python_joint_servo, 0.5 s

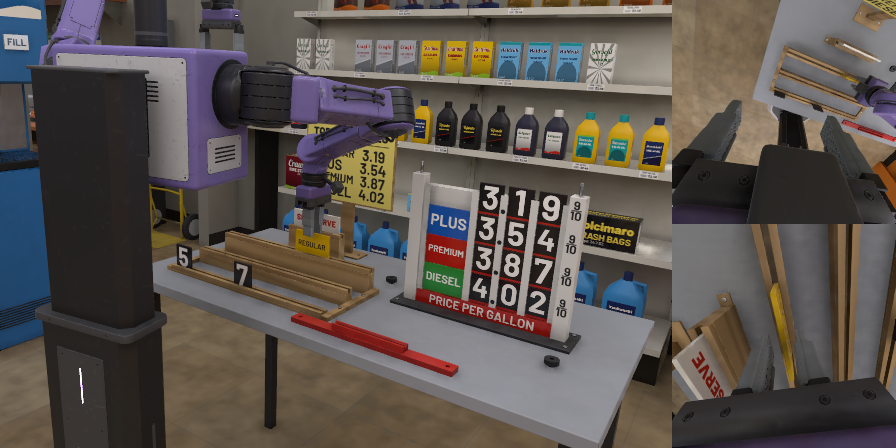R joints 86 36 70 96 -73 -81 6, 490 -133 131, 0 0 -100, -98 18 0, 26. L joints 153 16 33 72 10 -112 61, 530 180 564, 0 0 -100, 0 -100 0, 94. Torso joints 821. Base. Camera -872 -810 558, 88 39 -26, 42 -91 4
right.servo_j([1.496, 0.623, 1.221, 1.677, -1.275, -1.409, 0.097])
right.gripper.move(0.026)
left.servo_j([2.668, 0.272, 0.582, 1.257, 0.167, -1.948, 1.070])
left.gripper.move(0.094)
torso.move(0.821)
base.move(0.000, 0.000, 0.000)

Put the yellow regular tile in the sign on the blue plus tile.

right.servo_j([1.479, 0.615, 1.211, 1.662, -1.301, -1.380, 0.085])
